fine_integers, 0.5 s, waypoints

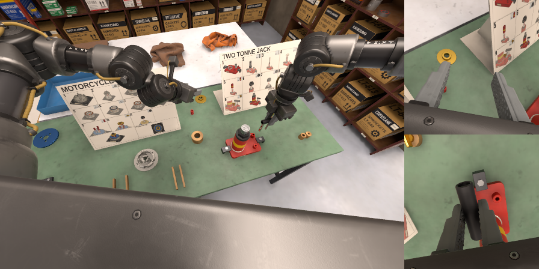R 519 -232 153, 0 0 -100, -92 -38 0, 18. L 570 95 244, 73 -35 -59, -44 -90 0, 54. Base. Camera 117 8 668, 51 5 -86, 11 -99 0
51856,-23215,15341,26086,-17439,17,1849,57003,9546,24385,25677,-5940,13075,5385,0,0,0

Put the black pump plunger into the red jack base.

51091,-18877,13786,26058,-17497,-5,23,56977,9496,24416,25674,-5948,13078,5386,2,-1,4
